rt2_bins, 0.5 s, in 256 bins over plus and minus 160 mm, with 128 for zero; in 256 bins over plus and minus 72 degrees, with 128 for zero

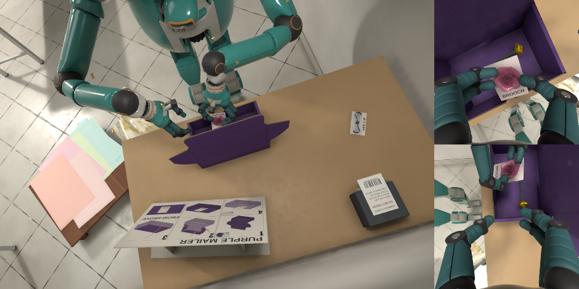R 452 -128 166, 4 46 -89, 100 -3 3, 44, tips 0 -31 146, 12 30 146, -12 30 147. L 472 -15 119, 36 -21 -91, -50 -87 0, 34, tips 0 28 130, 12 -21 131, -12 -25 131. Base. Camera 894 31 1022, -35 -8 -93, 27 95 -18

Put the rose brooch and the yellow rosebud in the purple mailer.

0 128 128 128 128 128 128 166 128 128 128 128 128 128 128 128 128 136 123 67 139 147 129 216 128 128 128 128 128 128 128 128 128 128 128 128
